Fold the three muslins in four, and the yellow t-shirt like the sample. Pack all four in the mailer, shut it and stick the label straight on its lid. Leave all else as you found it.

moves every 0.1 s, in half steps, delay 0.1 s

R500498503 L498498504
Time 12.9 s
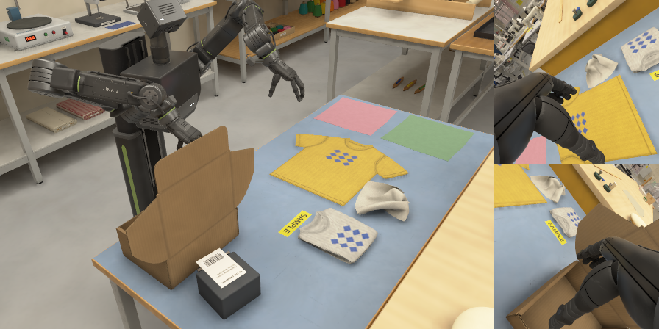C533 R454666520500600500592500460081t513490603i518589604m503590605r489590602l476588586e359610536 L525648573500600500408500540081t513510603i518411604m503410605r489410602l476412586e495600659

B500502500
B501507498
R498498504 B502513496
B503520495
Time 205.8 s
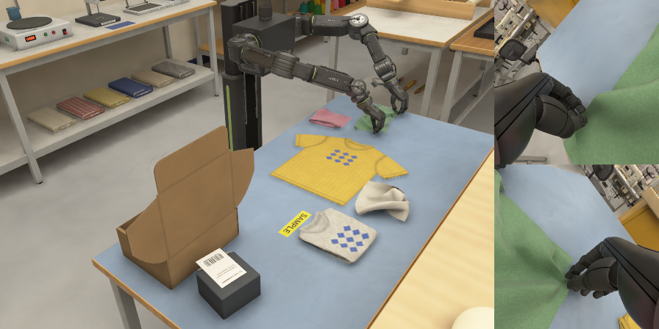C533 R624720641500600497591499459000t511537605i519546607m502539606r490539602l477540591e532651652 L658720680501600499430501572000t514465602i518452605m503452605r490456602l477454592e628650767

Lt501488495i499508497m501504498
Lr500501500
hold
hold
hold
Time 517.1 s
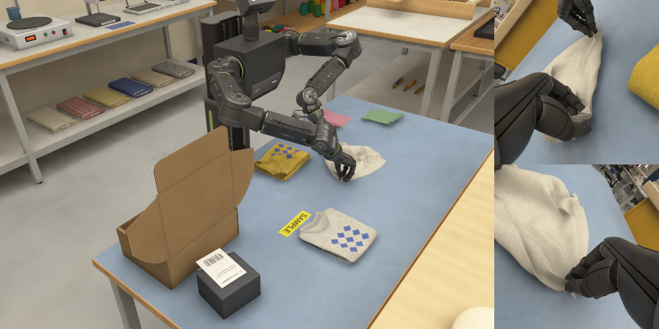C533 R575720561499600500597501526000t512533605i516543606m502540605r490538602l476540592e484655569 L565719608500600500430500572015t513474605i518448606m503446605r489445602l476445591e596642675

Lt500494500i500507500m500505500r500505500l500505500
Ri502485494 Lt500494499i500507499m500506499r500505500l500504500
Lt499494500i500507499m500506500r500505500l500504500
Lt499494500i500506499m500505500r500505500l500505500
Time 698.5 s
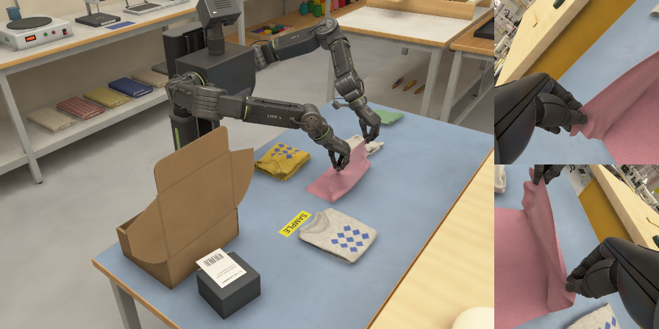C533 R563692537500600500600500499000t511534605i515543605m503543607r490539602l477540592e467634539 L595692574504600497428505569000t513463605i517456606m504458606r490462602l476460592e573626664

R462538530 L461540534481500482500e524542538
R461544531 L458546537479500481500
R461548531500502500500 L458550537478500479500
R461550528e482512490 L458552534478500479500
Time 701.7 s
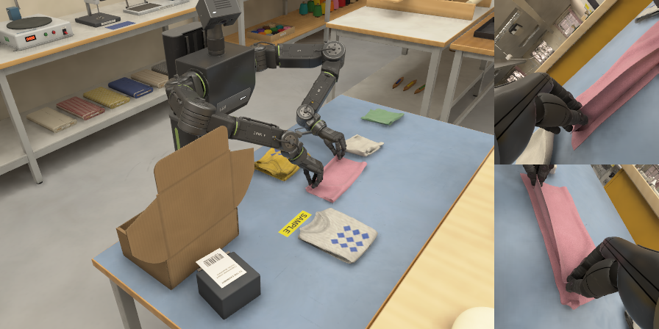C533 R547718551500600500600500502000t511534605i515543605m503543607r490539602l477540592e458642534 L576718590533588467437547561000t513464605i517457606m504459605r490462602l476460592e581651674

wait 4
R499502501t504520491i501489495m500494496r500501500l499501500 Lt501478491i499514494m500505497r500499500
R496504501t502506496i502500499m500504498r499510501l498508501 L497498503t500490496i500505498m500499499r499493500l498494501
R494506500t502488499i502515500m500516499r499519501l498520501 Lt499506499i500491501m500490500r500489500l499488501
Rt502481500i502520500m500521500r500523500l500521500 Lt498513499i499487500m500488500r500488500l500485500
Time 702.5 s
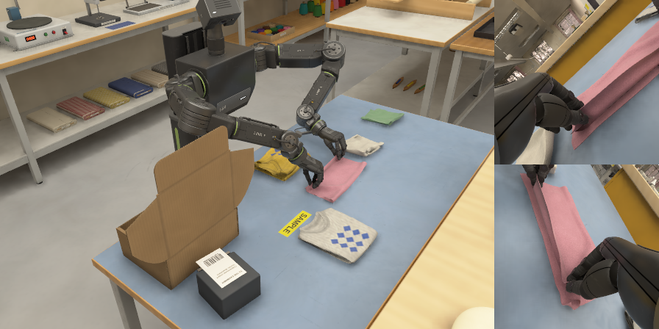C533 R547718551500600500600500502000t511534604i516545606m503545605r489544603l475545592e458643534 L576718590533588467437547561000t514463605i519456606m504458605r489458602l475456593e581651674

Rt501480501i501519499m500516500r501517499 Lt499515499i499487500m500487501r501493499
Rt500489500l501508499 Lt500510500i499494499m500494501r500493500
Ri500503500l501505499 Lt500503500i499500499m500498500l501498499
hold
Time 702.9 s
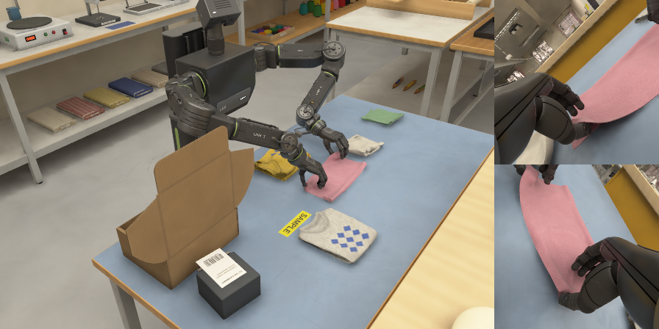C533 R547719551500600500600500502037t513515604i517565605m503564605r490565602l476564592e457643533 L576718590533588467437547561020t513477604i518444606m504444606r490447602l476444592e581651674

hold
Rl501500500
hold
hold
R496500501501500501500 L497498503
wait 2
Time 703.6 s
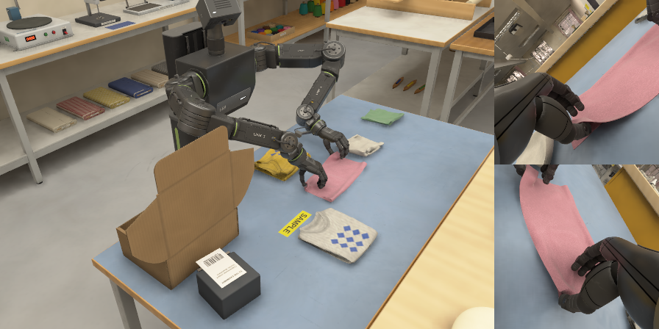C533 R546719551500600500600500502038t513514604i517564605m503564605r490565602l477566591e457643533 L576718590533588467437547561019t513477604i518445605m504445605r489445602l477443592e581651674

R496500501 L497496503
hold
R496500501 L496496501
hold
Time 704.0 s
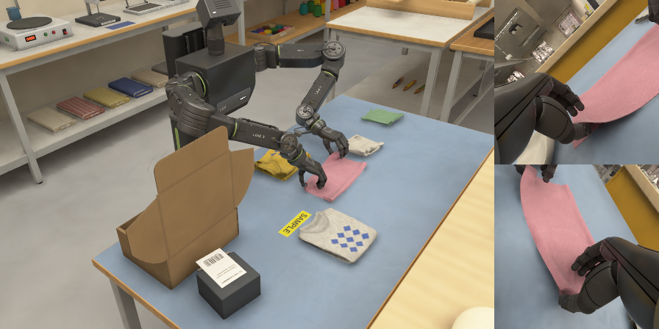C533 R546719551499600500600501502038t513514604i517564605m503564605r490565602l477566591e457643533 L576717590533588467437547561019t513477604i518445605m504445605r489445602l477443592e582651675

R497500500
L499498501501498501500
hold
hold
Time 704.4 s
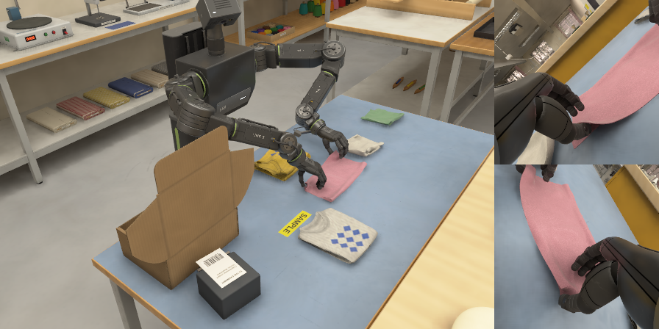C533 R546719550499600500600501502038t513514604i517564605m503564605r490565602l477566591e457643533 L576717590533588467437547561019t513477604i518445605m504445605r489445602l477443592e581651674

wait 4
L500498503
hold
hold
hold
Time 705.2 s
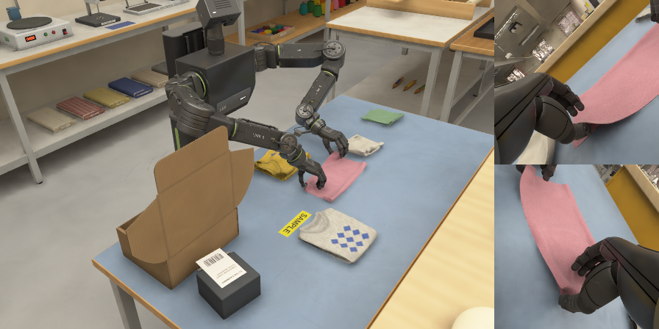C533 R546719550499600500600501502038t513514604i517564605m503564605r490565602l477566591e457643533 L576717590533589468436546561019t513477604i518445605m504445605r489445602l477443592e581651674

R497492503 L494498505499502499500
R497484503 L487496509
R497472503 L483494514
R496464504499498499500 L481490515503502500500
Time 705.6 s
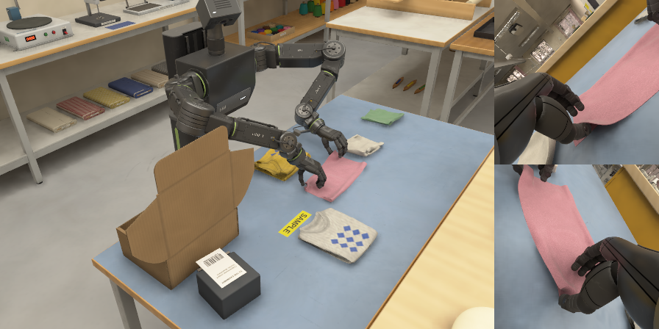C533 R546717550499600500600501502038t513514604i517564605m503564605r490565602l477566591e456643533 L575717591533588467436547561019t513477604i518445605m504445605r489445602l477443592e582651675

R493458504 L484480515508506506500
R490456504500496500500 L488468517515510513500e498456524
R489456502500494500500 L491458517518512516500e496442531
R489458502 L492452515516512515500
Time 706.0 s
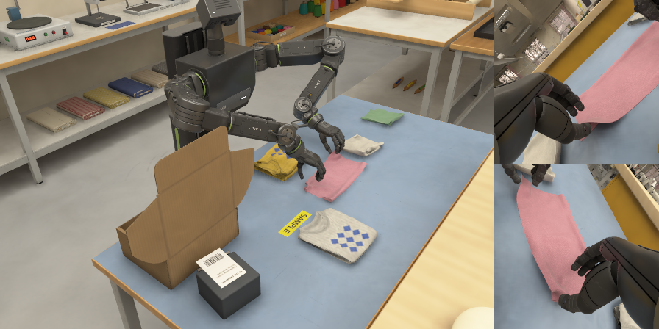C533 R544710551500600500600500503038t513514604i517564605m503564605r490565602l477566591e454639533 L572713594528592471437540567019t513476604i518445605m504445605r489445602l477443592e582648678

R489460502500496500500 L494452514514510512500
R489466502500496500500 L495456513511510512500
R491472503e490486501 L495464510508508509500
R493478501e496488501 L498472507507506507500e495484518
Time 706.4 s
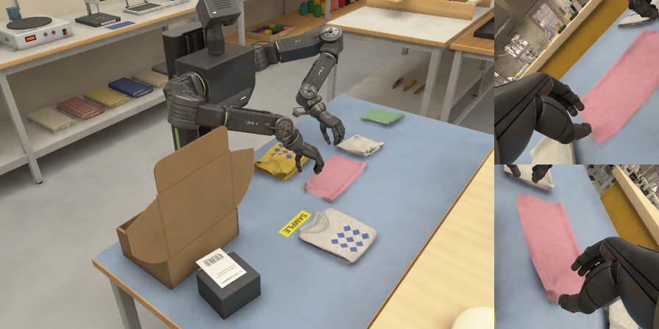C533 R543703551500600500600500506038t513514604i517564605m503564605r490565602l477566591e450637533 L571705597519596477439530574019t513476604i518445605m504445605r489445602l477443592e581639684

R496486501e499492501 L498484504e498494510
Le500500503
hold
hold
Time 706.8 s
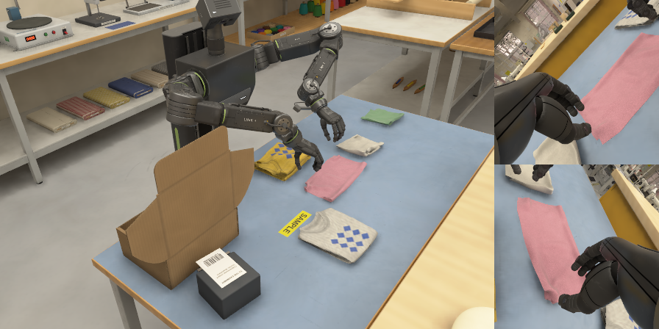C533 R542701551500600500600500507038t513514604i517564605m503564605r490565602l477566591e449635533 L571703597516596479440526575019t513476604i518445605m504445605r489445602l477443592e580636687

hold
R500498503500496500500t500497500i500503500m500503500r500503500l500503500 L504498496501506499500t500503500i500497500m500497500r500497500l500497500
R501498504500492500500l500504500 L512498489504512499500t500508500i500492500m500492500r500491500l500491500
R504500507500486500500m500503500 L519498482506520500500t500512500i500488500m500488500r500489500l501490500
R505500509500484500500 L522500477507528502500r500491500l501492500e500502506
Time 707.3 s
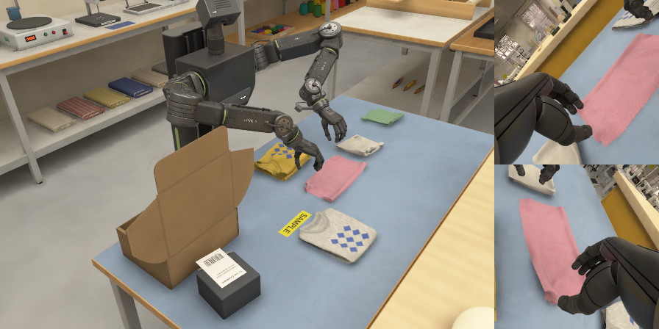C533 R542701551500600500600500509042t513512604i517566605m503566605r490567602l477568592e449635533 L572703596516597480442526578025t513479604i518442605m504442605r489441602l477440592e580636687

R507500510500482500500 L525500471507534502500r500495500l500495500e501506504
R507500510500480500500 L527498467507536502500e500502494
R508500512500478500500 L528498466507538502500e498494483
R510500510501476499500 L527498464507538502500e498490480
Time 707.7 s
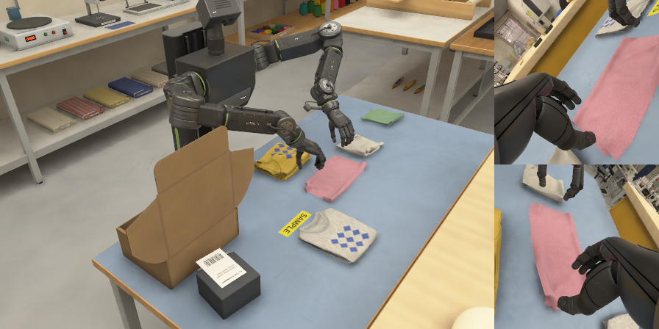C533 R544701553500600500598500522043t513511604i517567605m503568605r490568602l477570592e451637533 L577703590511598483461520590043t513489604i518433605m504432605r489432602l477431592e580636687

R508500512501476499500 L525498465507540502500e495486469
R508502512500478500500 L524498467507540502500e494482462
R509502513500478500500 L521496467507540502500e494488459
R509502513500478500500 L520496465508538500500e500510462
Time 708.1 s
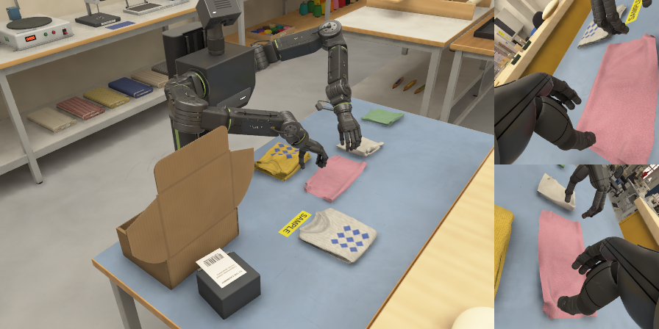C533 R546702554500600500594500534043t513511604i517567605m503568605r490568602l477570592e453640533 L581703585506599486481515597044t513489604i518433605m504432605r489432602l477431592e579633683

R509502513500478500500 L515496467508538500500e507538466
R509502513500478500500 L512498469507538502500e509554469
R509502513500478500500 L508500473507540502500
R511502515501478499500 L505500473507540502500
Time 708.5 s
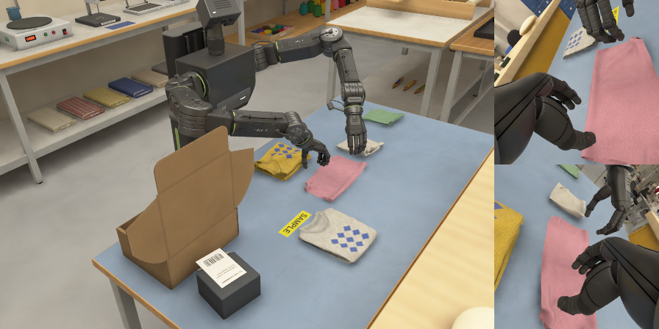C533 R548703557500600500587500548043t513511604i517567605m503568605r490568602l477570592e456643533 L585703578502600491507509599044t513489604i518433605m504432605r489432602l477431592e580637676

R511502515501478499500 L501500475507540502500
R512504519500478500500 L498500472507540502500
R520510528500478500500 L489506459506540500500
R530514538500478500500 L478512444504538499500
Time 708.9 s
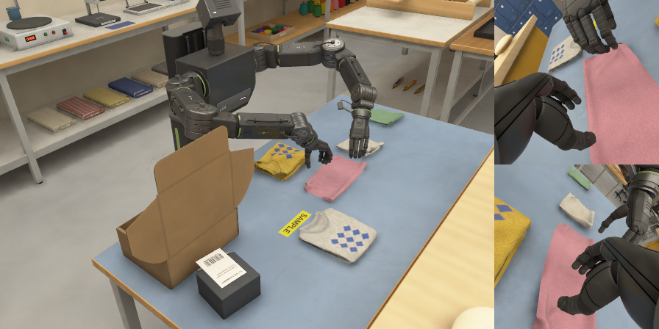C533 R550703560500600500580500560043t513511604i517567605m503568605r490568602l477570592e460647534 L585703573499600496532505595044t513489604i518433605m504432605r489432602l477431592e580647669

R534518542500480500500e552518520 L468518434503536497500
R534520542500482500500e554514523 L465520434503534497500
R528522539499482499500 L465524439504534496500
R524526535499482499500 L468528451504534496500
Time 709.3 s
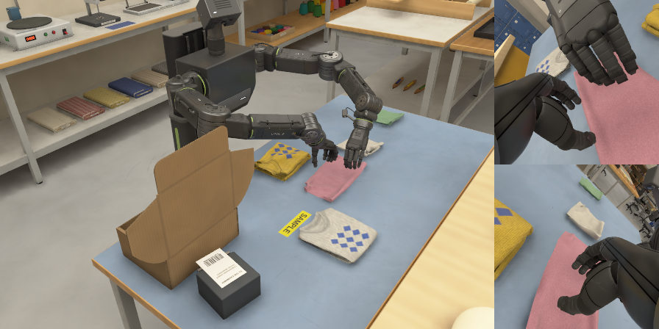C533 R557707567499600500572500570044t513511604i517567605m503568605r490568602l477570592e469650537 L580707561499600498553502585044t513489604i518433605m504432605r489432602l477431592e575653653

R515536522499486499500 L478538468503526497500
R505544511500490500500 L488546487501516499500
R501544504 L496544498
R500536503 L497538503
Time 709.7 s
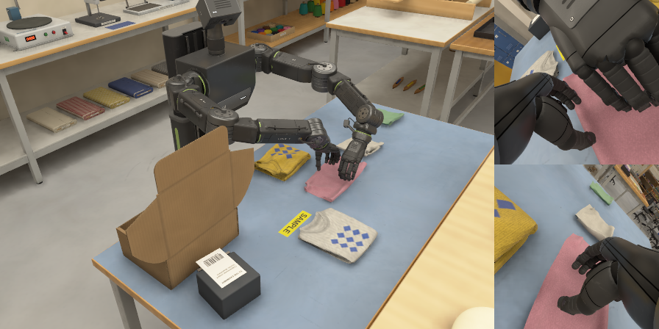C533 R559714570499600500565500576044t513511604i517567605m503568605r490568602l477570592e474654540 L577714555500600501565500576044t513489604i518433605m504432605r489432602l477431592e567659640

R498524504 L497522503
L497510503
R499502501
hold
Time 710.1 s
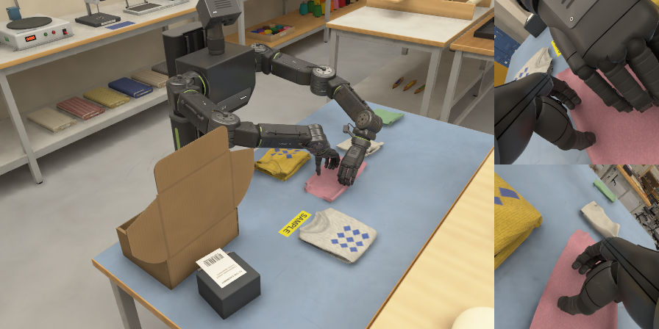C533 R559718570499600500565500576044t513511604i517567605m503568605r490568602l477570592e475657540 L577718555500600500565500576044t513489604i518433605m504432605r489432602l477431592e566662639

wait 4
L497496506
hold
hold
hold
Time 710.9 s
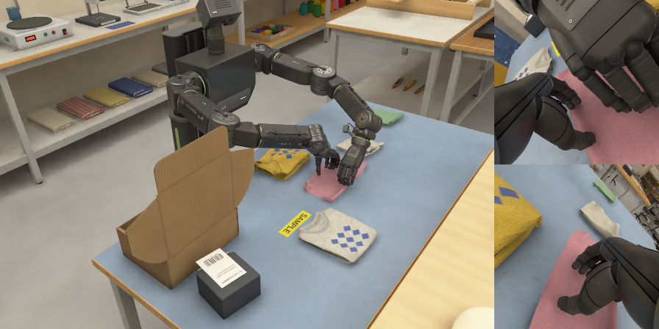C533 R560718570499600500565500576044t513511604i517567605m503568605r490568602l477570592e475658540 L577718556500600500565499576044t513489604i518433605m504432605r489432602l477431592e566662639

L499500501
R499502501 L499502501
R499506501 L497506503
R499508501 L497508503
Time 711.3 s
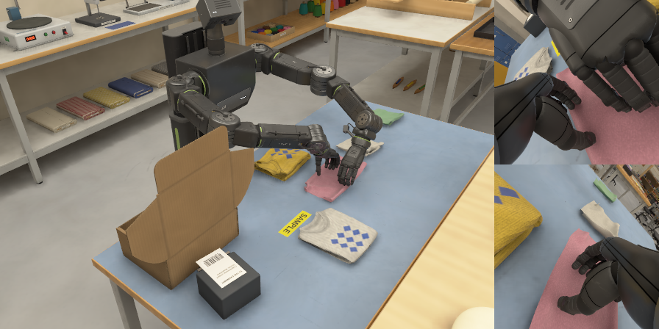C533 R560718570499600500565500576044t513511604i517567605m503568605r490568602l477570592e475658540 L577718556500600500565500576044t513489604i518433605m504432605r489432602l477431592e566662639

R499508501 L497508503
R499508501 L497506503
R497508503 L497508503
R497510503 L497508503
